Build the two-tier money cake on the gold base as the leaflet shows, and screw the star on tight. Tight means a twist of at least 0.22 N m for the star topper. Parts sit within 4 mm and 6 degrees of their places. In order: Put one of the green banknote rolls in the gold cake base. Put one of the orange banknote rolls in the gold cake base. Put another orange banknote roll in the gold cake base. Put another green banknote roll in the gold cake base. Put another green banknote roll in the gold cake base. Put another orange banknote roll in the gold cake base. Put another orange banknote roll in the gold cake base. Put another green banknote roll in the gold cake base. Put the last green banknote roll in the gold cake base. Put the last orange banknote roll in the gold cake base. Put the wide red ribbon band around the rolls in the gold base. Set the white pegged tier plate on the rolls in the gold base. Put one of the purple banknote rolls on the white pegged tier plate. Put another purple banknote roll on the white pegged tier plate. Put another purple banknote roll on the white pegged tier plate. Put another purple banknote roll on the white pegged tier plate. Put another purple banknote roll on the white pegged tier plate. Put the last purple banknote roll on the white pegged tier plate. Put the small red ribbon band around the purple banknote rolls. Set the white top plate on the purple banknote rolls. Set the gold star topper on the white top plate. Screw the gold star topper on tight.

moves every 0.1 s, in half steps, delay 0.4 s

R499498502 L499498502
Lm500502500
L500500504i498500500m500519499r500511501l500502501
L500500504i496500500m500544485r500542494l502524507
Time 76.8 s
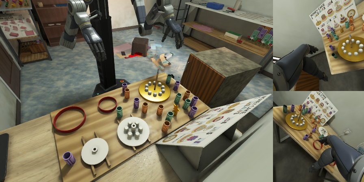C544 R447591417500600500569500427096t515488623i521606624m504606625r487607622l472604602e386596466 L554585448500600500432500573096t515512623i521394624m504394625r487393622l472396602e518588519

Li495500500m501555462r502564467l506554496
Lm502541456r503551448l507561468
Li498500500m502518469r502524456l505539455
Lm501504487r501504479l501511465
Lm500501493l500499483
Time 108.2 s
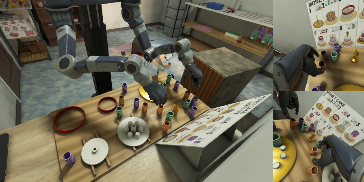C544 R529622360511599512588497452029t515516624i515577626m506543574r490540566l478539559e426588378 L580623389490597476413504548029t515484624i515423625m507456575r490460566l479461560e528616472

hold
hold
hold
R497504501t500501500
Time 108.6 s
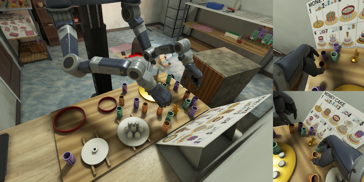C544 R535622359516596521588496452029t515516624i515577626m506543574r490540566l478539559e429587380 L580622388491597476413504548029t515484624i515423625m507456575r490460566l479461560e529616472

R497510501i500499500
R499518502t500505499i500494499m500500499
R499526502t500503500i500496500m500501500
R497528501t500503500i500496500
R497526501t501507499i501493499m500500498r500501498l501500498
R499520502t500501500i500498500m500500501r500501500l501500500
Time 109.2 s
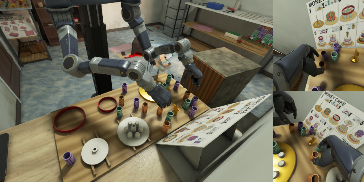C544 R535624359516596521588496452029t515517624i515577626m506543574r490540566l478539559e429588380 L580622389491597476413504548029t515484624i515423625m507456575r490460566l479461560e529616472

R498514503t500505499i500494499m500500499r500500499l500500499
Rt499502501i499497501m500500501r500500501l500500501
R497502501m500500501
Rt500502501i500496500r500500501
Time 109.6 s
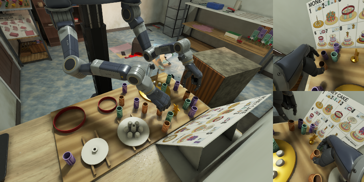C544 R535630359516596521588496452022t515521624i515571625m506544574r490540565l479539559e429590381 L580622389491597476413504548029t515484624i515423625m507456575r490460566l479461560e529616472

Rt500505500i500500499
Rt500502499i500497499
Rt501507498i501492498m500500499r500500499
R499488502t501511497i502485497m500500497r500500497l500500497e501488494
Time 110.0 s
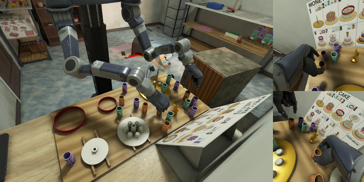C544 R535632359516597521588496452016t515525624i515567626m506543574r490541565l479539559e429591382 L580622389491597476413504548029t515484624i515423625m507456575r490460566l479461560e529616472

R498476503t501514497i502484496
R499460513500504500500m500500497r500500497l501500497
R501450529500508500500t501515496m500500497r500500497l501501498
R505448550500514500500m500500497l501501498
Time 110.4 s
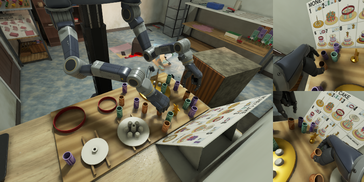C544 R535632359516596521588496452014t515526624i515566625m506543574r490540566l479539559e429591382 L580622389491597476413504548029t515484624i515423625m507456575r490460566l479461560e529616472

R507454570500520500500i502487496m500500497r500500497l500500498
R509458585500524500500m500500497l500500498
R512462592500526500500m500500497r500501497l500500498
R513464590500526500500e537486513
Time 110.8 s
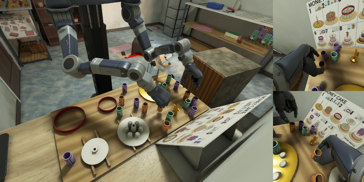C544 R536625362517596520586496449012t515527624i515564625m506543570r490540562l479540556e428589380 L580622388491597476413504548029t515484624i515423625m507456575r490460566l479461560e529616472

R509468581502524501500m500500497r500501498l500501498
R506476560502518501500
R503484537500512500500m500501498r499501498
R501492517
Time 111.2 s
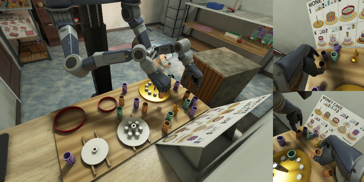C544 R538615379520596517576495435012t515527624i515564625m506544567r490540559l479540553e431588381 L580622389491597476413504548029t515484624i515423625m507456575r490460566l479461560e529616472

hold
R497498501
hold
hold
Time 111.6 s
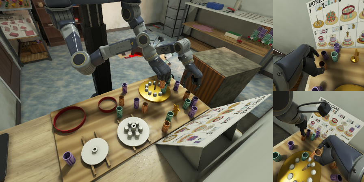C544 R540610392522596514566496425012t515527624i515564625m506544564r490542557l478541551e438586384 L580622389491597476413504548029t515484624i515423625m507456575r490460566l479461560e528615472

hold
R497506501
R497516501
R499532502
R499546502
R498552503
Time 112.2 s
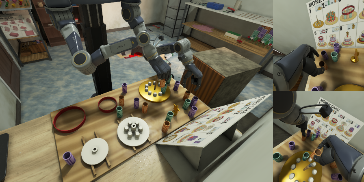C544 R540610392522596514566496425012t515527624i515564625m506545563r490542556l478541551e438586384 L580622389491597476413504548029t515484624i515423625m507456575r490460566l479461560e528615472

R496550502500500500500e492518505
R497544501
R497534501t501510497i501490497r500501500
R497522501t500503499i500496499
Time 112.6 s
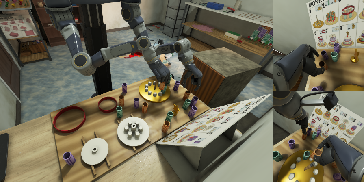C544 R540617393522596514566496425012t515527624i515564625m506545563r490542556l478541551e437589386 L580622389491597476413504548029t515484624i515423625m507456575r490460566l479461560e528615472

R497514501t500499500i500501500r500499500 Lt500498500i500501500
Rt500498500i500502500r500499500 L499504502t500499500
Rt500497500i500503500 L499510502
Rt500496500i500504500 L499518502t500495500i500505500m500500499
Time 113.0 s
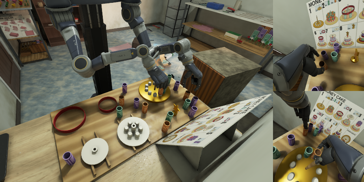C544 R540626393522597514566496425012t515527624i515564625m506545563r490542556l478541551e436593387 L580623389491597476413504548029t515484624i515423625m507456575r490460566l479461560e529616472

Rt500496500i500506500m500499505r500499504l500500503 L499524502t500497500i500503500m499500500
Rt500498500m500500506l500499503 L498528503t500497500i500503500
R497496501m500500506r500499507l501498506 L496528502t501492499i501507499m500500498r500500498l500500498
R497488501m500500506 L497522501t500499500i500502500m501500500r500500501l501500500
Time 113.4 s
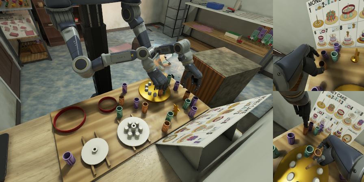C544 R540628393522596514566496425017t515524624i515567625m506545563r490541556l478541551e435594387 L580624389491597476413504548028t515483624i515424625m507456575r490460566l479461560e528616472

R497476501m500499505r500500504l500500503 L497512501t500495499i500506499m500500499r500500499l500500499
R499462495m500500502r500500502l500500502 L497504501t499498501i499503501m500500501r500500501l500500501
R499454483500502500500t501499500m500500502r500500502l500500502 L497502501
R502462459500504500500 Lt500498501i500498501
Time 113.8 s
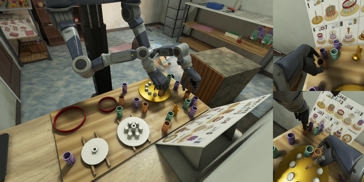C544 R540628393522596514566496425022t514521624i515572625m506544568r490540560l478541554e435594387 L580629389491597476413504548023t515479624i515427625m506456574r490460566l479461559e526618474

R504478437500508500500t500498500i500502500e503476488 Lt501497499i501504499
R506494417500510500500e503476488 Lt501492497i501510497m500500497r500499498l500500498
R508508406500510500500t500498500i500502500e504482493 L497496501t501488496i502514495r500500497l501500497
R509512400500510500500e509482496 L497486501t501488497i502512497m500500497
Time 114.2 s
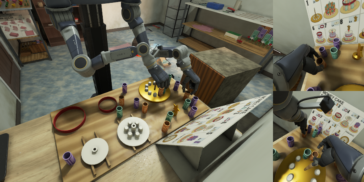C544 R541621391522596514565496424023t515521624i515573625m507544573r490540565l479539559e436591386 L580632389491597476413504548015t515475624i515432626m506457574r490460565l479461559e525618474

R508510402498512499500t500497501i500502500 L496472502t501487497i502512497m500500497r500500497l501499497
R508508406498512499500 L486450508m500500497r500500497
R506508417498510499500t500498500i500502500 L472434516500504500500m500500497l500500498
R503504438498508499500 L453432527500508500500m500500497r500500497l500500498
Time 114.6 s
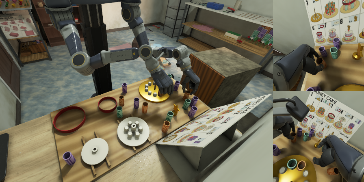C544 R542619376522597513561496421025t515519624i515575626m507543574r490540566l479539559e437586384 L580632389491597476413504548013t515473624i515434625m506456572r490459565l478461558e525618475

R501502461 L437438539500510500500e501502510
R500500481 L421452548500512500500m500500497r500499497l500499498
L412468552502514501500
L412480552502514501500
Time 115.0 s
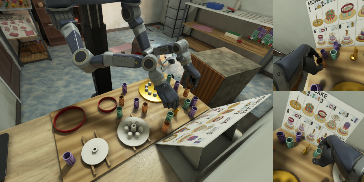C544 R545622353523597511554497416029t515516625i515577626m506543574r490540566l479539559e441582384 L577622390490596476413504549012t515472624i516435625m507456568r491460561l479460555e527617473

L416488549502512501500t502487497m500499498r499499499l500499499
L435492538502510501500
L458494523502508501500
L478498513t502488497r500499499l500500499
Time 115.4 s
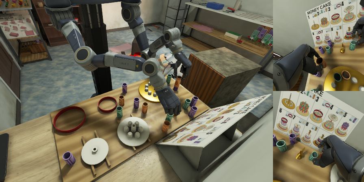C544 R546623348523597510552496415030t515516624i515577626m506543574r490540566l479539559e443580385 L562612400489596476418504557012t515472624i516435625m507456565r491459557l479459552e524620477

hold
hold
hold
hold
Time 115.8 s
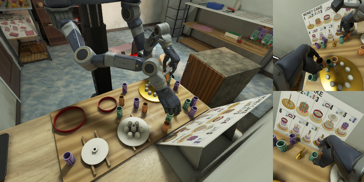C544 R546623348524597510552496415030t515516624i515577626m506543574r490540566l479539559e443580385 L548610408487597477422504562012t515472624i516435625m507455563r490458557l478458552e518623480

R498504503t500501500i500499500 L497506501
R499510502 L497516501
R499518502t500505500i500495500m500500499 L497532501
R497524501501502498500t500503500i500496500m499500500 L497544501
R497530501t500504500i500496500 L496550502
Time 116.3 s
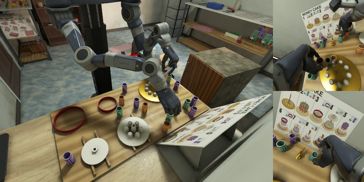C544 R546623348524597510552496415030t515516624i515577626m506543574r490540566l479539559e443580385 L547610408487597478422504563012t515472624i516435625m507455563r490458556l478458551e518623481

R499528502t501508499i501492499m500500498r500500498l500500498 L496550502
R498520503t500501500i500497500m501500500r500500501l501500500 L499544502
R498512503t500505499i500493499m500500499r500500499l500500499 L499536502t501491498i500509498
R497506501t499502500i499497500m500500502r500500501l500500501 L499524502t500497499i500503499
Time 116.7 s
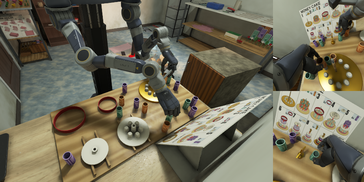C544 R546627348524597510552496414025t515519624i515574626m506543574r490540566l479539559e443582386 L547617408486597478422503563012t515472624i516435625m507455563r490458556l478458551e513626484

R497502501i500496500 L497514501t500501500i500499500
Rt500498500i500501500 Lt500502500i501498500
Rt501502500i501496499m500500499 Lt500503500i501497500
Rt501504500i501495499m500500497r500500497l501500497 Lt500503500i500497500
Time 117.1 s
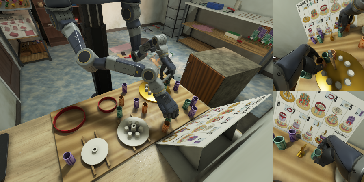C544 R546632348524596510551496414018t515523624i515569625m506543573r490540566l479539559e443584387 L547626408486597478422503563012t515472624i516434625m507455563r490458556l478458551e505629489

R497496501t500506499i500494499 Li500498500
R497486501m500500497r500500497 Lt500503500i499498500m500501505r500502503l500501501
R495472504t500506499i500494499m500500497r500500497l500500498 L499496502m500501506r500502506l501502505
R484458511500498500500m500500497l500500498e481490481 L499490502i499498500m500500506r500502506l500501504
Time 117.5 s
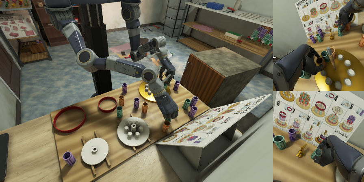C544 R546632348524596510551496414016t515524624i516566625m506543574r490540566l478539559e443584387 L547628408486597478422504563016t515474624i516432625m507455563r490458556l478458551e504629490

R470448519500496500500t501506499m500500497r500500497l500501498 L500482504498504499500m500500506r500500503l500501503
R450448533500494500500t501508498i501493498m500500497r500501497l501501498 L502476508498510499500m500500505r500500502l500500502
R437456550500492500500t501509498i502491498m500500497l500501498 L505476510500518500500t500502500i500499500m500500502r500500502
R445464567500492500500t501510498i502490497m500500497r500501498l500501498 L509484515502526501500m500500502l501500502
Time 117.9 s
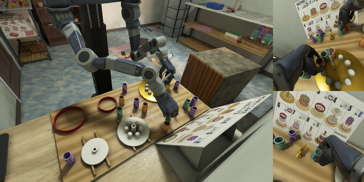C544 R546630348524596510551496414014t515526624i515565625m506543570r490540562l479539556e443583386 L547628408487597478422504563020t515478624i515429625m507456567r490459559l478460552e504629490

R462470582502490501500t501511498i502488497m500500497r500501498e467514492 L515492521500530500500i500499500r500500502
R481476596502488501500t501513497i501487496m500501498l500501498e489506498 L516496524500534500500i500499500r500500502l500500502
R495478605501488503500e507504504 L516498524500536500500t500501500i500499500r500500502l500500502
R502478604501488503500t501514497i502487496m500501499r499501499e518502509 L514498523500536500500i500499500
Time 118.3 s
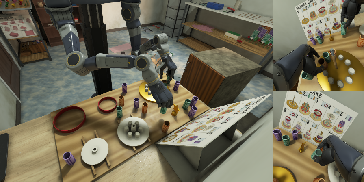C544 R536619355524596511555495416013t515526624i515564625m507543567r490541559l479540553e432586380 L548624410485597478427504569021t515478624i515427625m507456573r490460563l478460556e507628489

R504480594502490501500i502487496m500501499e521498508 L514498523500534500500t500502500i500499500
R501486571500492500500 L514498523500534500500i500499500
R500490547500494500500 L514496523500536500500i500499500
R498494522 L514496523500536500500i500499500e539484505
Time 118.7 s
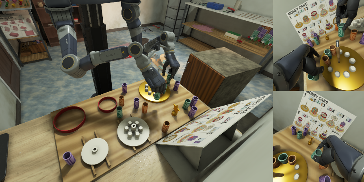C544 R531613374523596512561496421012t515527624i515563625m507544564r490541557l478542551e428588380 L551623414480597483447504584024t515480624i515426625m507456574r490460565l478460558e511627489

L515498521500534500500t500501500i500499500
L514498523500534500500i500499500
L513496522500536500500t500502500i500499500
R497498501 L512496519500534500500i500499500
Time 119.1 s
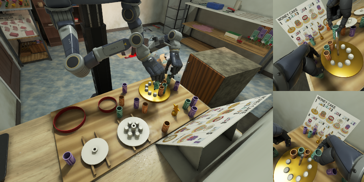C544 R532610390522597513566495425013t515527624i515563625m507545563r490542556l478542551e431588381 L554623419477597489471504596026t515482624i515425625m507456574r490460566l478461559e518625489

L512498519500528500500
L508498514500522500500
L504498509500514500500
hold
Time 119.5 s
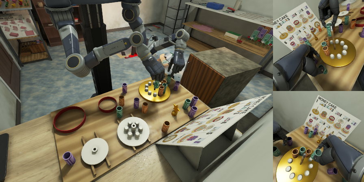C544 R532610391522597514566496425013t515527624i515563625m507545563r490542556l478542551e431588381 L558623424475597495498504600027t515483624i515424625m507456574r490460566l478461559e525621489

L499500502500502500500
L497498501
L497498501
hold
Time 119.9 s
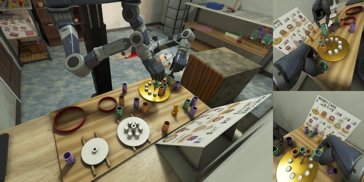C544 R532610391522597514566496425013t515527624i515563625m507545563r490542556l478542551e431588381 L560623428474597500515504599029t515484624i515423625m507456574r490460566l478461559e530619489

hold
R497506501 L497504501t500499500
R497514501 L496510500
R498530499 L496518500t501495500i501505500
R498546499 L497526501t500497501i500503500
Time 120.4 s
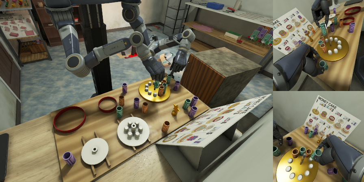C544 R532610391522597514566496425013t515527624i515563625m507545563r490542556l478542551e431588381 L560623428474597500516504599029t515484624i515423625m507456574r490460566l478461559e530618489

R497552501 L497528501t500497500i500503500
R496552502 L497526501t500493499i500507499m500500498r500500498l501500498
R499544502e491516506 L497520501t500498500i500502500m499500500r499500500l501500500
R497534501t500511497i501490497r500501499 L499512502t501494499i501506499m500500499r500500499l500500499
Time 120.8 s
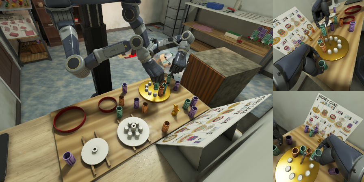C544 R532615391522597514566496425013t515527624i515563625m507545563r490542556l478542551e431590382 L560626428474597500515504599025t515481624i515426625m507456574r490460566l478461559e529619490

R497522501t500504499i500497499r500501500 L499506502t500498501i500503501m500500502r500500501l500500502
R497514501t500499500i500501500r500499500 L497504501m500500501
Rt500498500i500502500r500499500 Lt500501501i499503501
Rt500497500i500503500 Lt500502500i500506500
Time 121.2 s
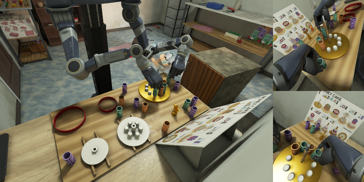C544 R532626391522597514566496425013t515527624i515563625m507545563r490542556l478542551e428595384 L560631428474597500516504599018t515476624i515430625m506456573r490460565l479461558e526621490

Rt500496500i500503500 Lt500498499i500503499
Rt500496500i500505500m500499505r500499502l500498504 L497496501t501492498i501507498m500500499r500500499l500500499
Rm500499506r500499506l500499503 L497488501t501485497i501510497m500500497r500500497l500500497
R497496501t500499500i500503500m500500506r500499505l501498506 L496476500t501483496i502513496
